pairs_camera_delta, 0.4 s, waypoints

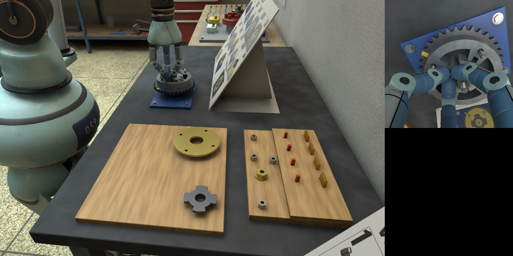R -72 -160 778, 2 83 56, 83 -33 45, 4, tips 0 -8 146, 10 5 147, -10 5 146. Base. Camera 1246, -3 -82 -57

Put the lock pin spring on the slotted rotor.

position x=+3 y=+0 z=+1 rotation rx=+0.1 ry=-1.6 rz=-1.1 grip=-4 thumb thumb_x=+0 thumb_y=+0 thumb_z=+0 index index_x=-3 index_y=-1 index_z=-2 middle middle_x=+2 middle_y=-1 middle_z=-1
